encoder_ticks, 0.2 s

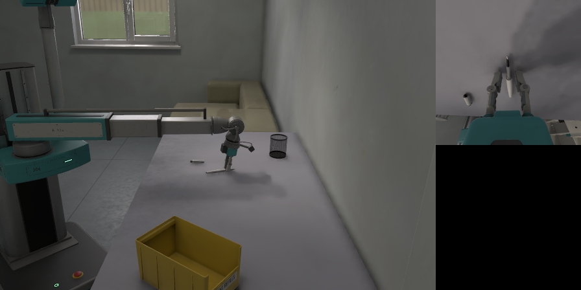R joints -49 187 189 -2 -100 167, 596 615 18, -8 -16 -98, 88 -48 0, 22. Torso joints 460. Camera 1652 -460 703, -67 65 -36, 69 72 1
1491,187,189,2020,910,3950,22,460

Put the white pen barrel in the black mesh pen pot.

1488,194,196,1999,831,3947,22,461
